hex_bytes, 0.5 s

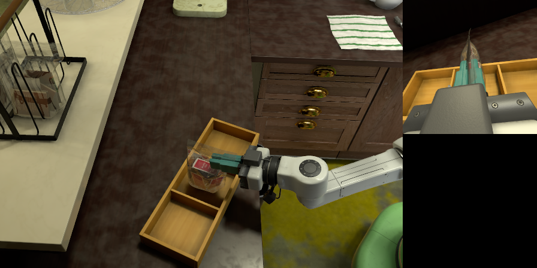R 41 708 528, -91 21 35, 36 0 93, 6. Camera 1605, 1 75 66, 100 -1 0

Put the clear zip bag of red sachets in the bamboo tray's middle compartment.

7417FC821800800800EBF
